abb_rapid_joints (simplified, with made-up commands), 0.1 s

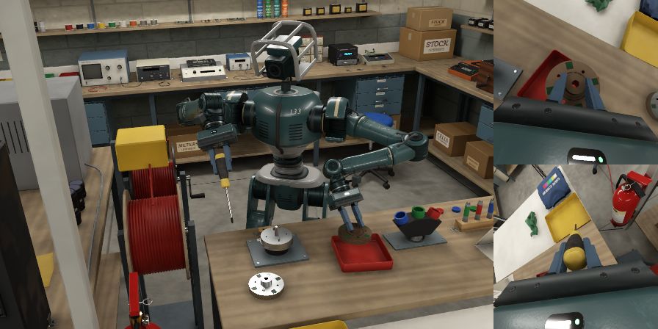R joints 106 13 -77 56 -96 71 -144, 673 -24 400, 57 36 -74, 24 -93 -27, 29. L joints 82 65 -99 131 -145 97 112, 436 341 127, 51 48 -71, 69 -72 1, 33. Torso joints 459. Base. Camera 1789 441 962, -86 -30 -42, -32 95 -3
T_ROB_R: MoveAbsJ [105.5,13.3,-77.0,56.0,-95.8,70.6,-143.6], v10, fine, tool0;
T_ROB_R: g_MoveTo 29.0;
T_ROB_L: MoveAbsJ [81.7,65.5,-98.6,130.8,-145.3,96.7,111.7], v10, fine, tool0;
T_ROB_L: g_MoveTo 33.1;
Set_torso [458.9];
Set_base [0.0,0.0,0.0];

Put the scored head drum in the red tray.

T_ROB_R: MoveAbsJ [105.5,13.5,-76.9,56.3,-95.8,70.6,-143.5], v20, fine, tool0;
T_ROB_R: g_MoveTo 0.0;
T_ROB_L: MoveAbsJ [79.0,65.2,-99.1,127.9,-146.4,98.3,116.2], v200, fine, tool0;
T_ROB_L: g_MoveTo 0.2;
Set_base [0.0,0.1,0.0];
